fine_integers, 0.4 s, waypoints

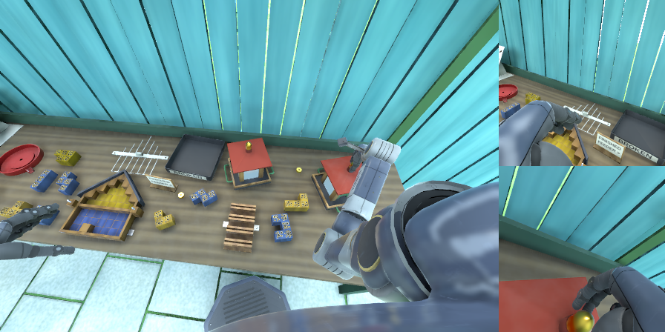R 412 -551 1019, 0 0 -100, 68 -74 0, 32, tips 15 23 125, 24 70 126, 7 70 126, -10 41 64, -22 40 58. L 367 343 1207, 35 -59 -73, -92 -37 -14, 96, tips 15 12 123, 21 -106 124, 4 -106 125, -13 -107 122, -28 -104 102. Base. Head -18 54. Camera 102 -22 1652, 55 -18 -81, -30 -95 0
41221,-55053,101923,-29269,-11372,2,3180,1477,2321,12462,2369,6981,12559,657,7022,12569,-1019,4090,6401,-2193,3977,5766,36746,34335,120679,21767,-15589,9657,9600,1503,1196,12309,2111,-10564,12424,398,-10617,12530,-1256,-10690,12154,-2815,-10436,10223,0,0,0,-3064,9495

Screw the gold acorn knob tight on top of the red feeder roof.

41158,-55169,101898,-22125,-22209,-10,3126,1459,2275,12478,2375,6989,12579,660,7013,12573,-1018,3977,6617,-2102,3873,5987,36762,34252,120711,21768,-15596,9670,9600,1501,1195,12310,2111,-10563,12425,398,-10616,12531,-1257,-10690,12154,-2816,-10435,10223,-25,-65,-3,-3046,9496
